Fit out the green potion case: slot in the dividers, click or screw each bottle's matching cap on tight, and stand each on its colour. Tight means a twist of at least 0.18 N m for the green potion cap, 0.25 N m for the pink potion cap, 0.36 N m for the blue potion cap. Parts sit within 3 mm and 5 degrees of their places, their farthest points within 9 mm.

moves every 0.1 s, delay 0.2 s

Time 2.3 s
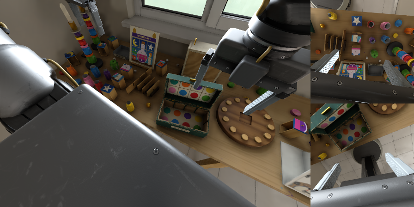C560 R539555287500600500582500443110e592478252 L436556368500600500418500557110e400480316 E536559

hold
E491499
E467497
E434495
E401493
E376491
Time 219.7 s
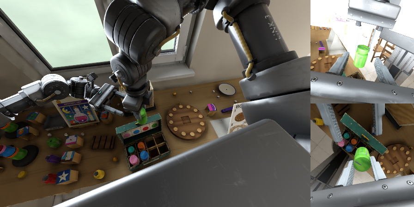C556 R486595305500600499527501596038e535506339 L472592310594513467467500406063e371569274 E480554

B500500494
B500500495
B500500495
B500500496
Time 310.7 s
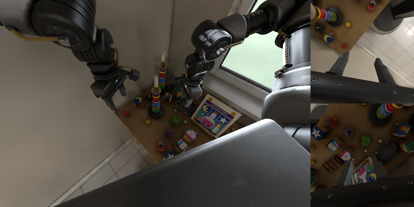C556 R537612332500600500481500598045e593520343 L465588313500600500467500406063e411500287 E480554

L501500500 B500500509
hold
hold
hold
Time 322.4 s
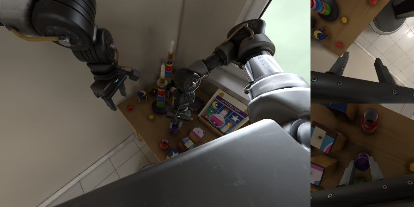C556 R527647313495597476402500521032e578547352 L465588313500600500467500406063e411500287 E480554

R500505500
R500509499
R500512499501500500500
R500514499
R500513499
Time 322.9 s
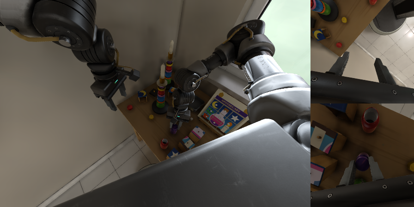C556 R527648314495597477402500521032e578548352 L465588313500600501467500406063e411500288 E480554

hold
hold
R500506500
R501503501499500500500
R501502501
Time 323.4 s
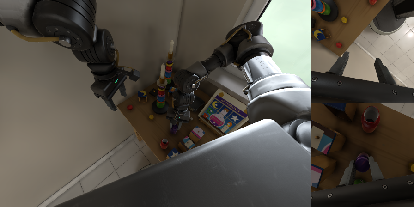C556 R527648313495597477402500521032e578549352 L465588313500600500467500406063e411500288 E480554

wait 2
R500501500
R500500500500500500510
R500499500
hold
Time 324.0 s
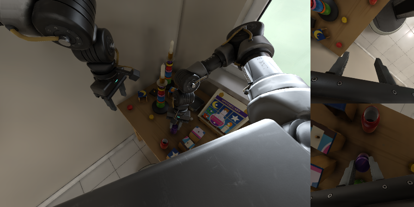C556 R527648313495597476402500521032e578549352 L465587313500600500467500406063e411500287 E480554

hold
R500500500
hold
R500499500
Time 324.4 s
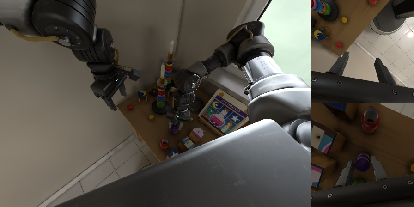C556 R527648313495597476402500521042e578549352 L465588313500600500467500406063e411500287 E480554

R500493500
R500486500
R499485497e497484500
R498488494e494488500
R499494495
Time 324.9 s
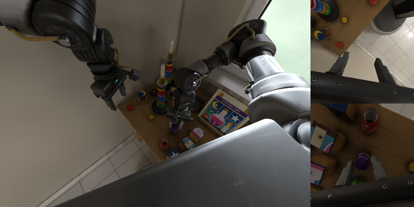C556 R527646313495597476402500521042e579547351 L465588313500600500467500406063e411500287 E480554

hold
hold
R500500500500500500466
hold
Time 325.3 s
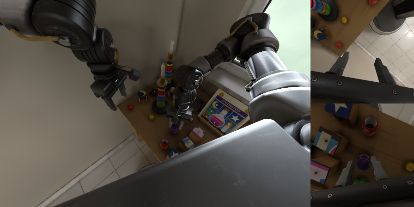C556 R527642312495597476402500521042e578543352 L465587313500600500467500406063e411500287 E480554

hold
hold
hold
hold
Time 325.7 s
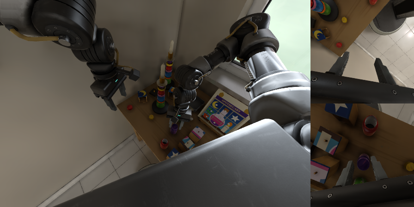C556 R527642312495597476402500521042e578543352 L465587313500600500467500406063e411500287 E480554

hold
hold
hold
hold
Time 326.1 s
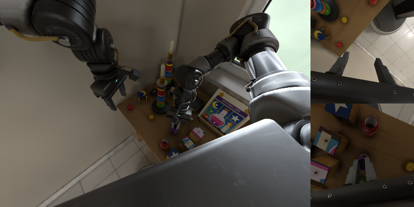C556 R527642312495597476402500521008e577543352 L465587313500600500467500406063e411500287 E480554

hold
R500502500
R500504500
R500505500
R500505500
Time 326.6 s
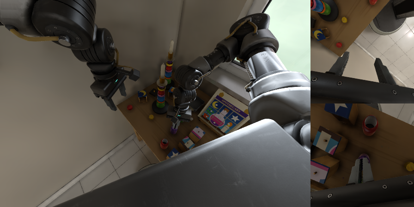C556 R527643312495597476402500521005e578543352 L465587313500600500467500406063e411500287 E480554

hold
hold
hold
R500506499
R500508499
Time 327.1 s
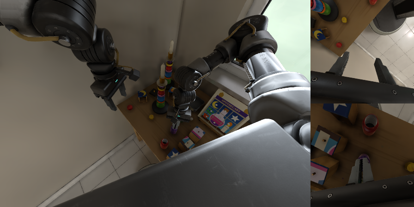C556 R527644312495597476402500521005e577545352 L465588313500600500467500406063e411500287 E480554

R500511499
R500514498
R500516498
R500518498
R500519498
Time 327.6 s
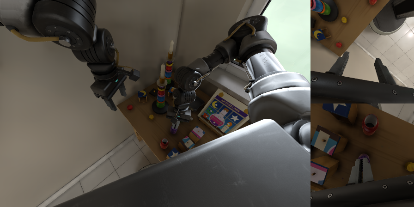C555 R527644312495597477402500521005e577545353 L465588313500600501467501406063e411500288 E480554

R500501502500500500500 L500501503
L500501503
hold
hold
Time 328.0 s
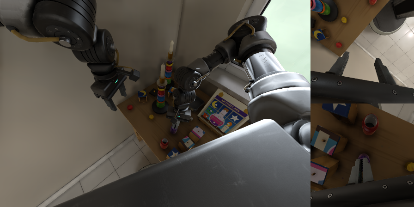C555 R527644313495597478402500521005e577545353 L465588313500600501467501406063e411501288 E480554

hold
hold
hold
R500499500499500500500
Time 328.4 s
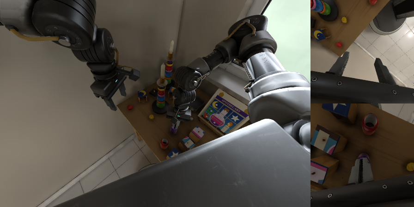C556 R527644312495597478402500521006e577545352 L465587313500600500467500406063e411500287 E480554

R500496499498501500536
R500496499
hold
hold
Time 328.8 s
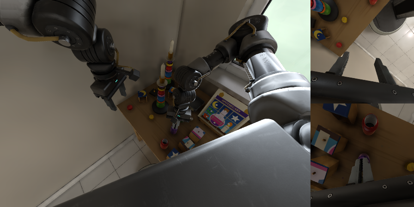C556 R527643312495597476402500521005e578544352 L465588313500600500467500406063e411500287 E480554

hold
hold
hold
R501504503
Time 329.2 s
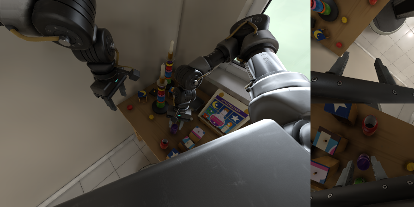C556 R527643312495597476402500522042e578544352 L465588313500600500467500406063e411500287 E480554

R502509505
R502512504
R501512502
R500508500
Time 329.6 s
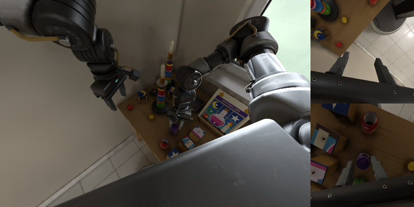C556 R527645313495597476402500522042e579546352 L465588313500600500467500406063e411500287 E480554

hold
hold
R500500500500500500460
hold
hold
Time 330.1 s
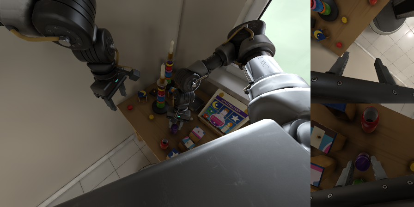C556 R527647313495597476402500522042e579548352 L465588313500600500467500406063e411500287 E480554

hold
hold
hold
R500496500
R500493500
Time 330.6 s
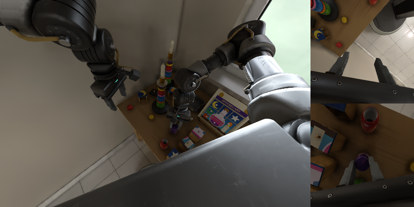C556 R527647313495597476402500522032e579548352 L465588313500600500467500406063e411500287 E480554

R500494500
R500497500
hold
hold
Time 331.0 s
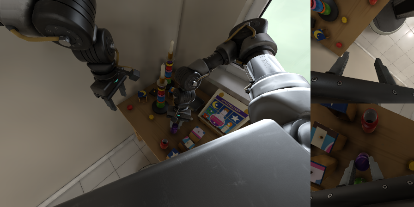C556 R527646313495597476402500522032e579547352 L465588313500600500467500406063e411500287 E480554

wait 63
R500499500
R500492500
R500486500
R500488499
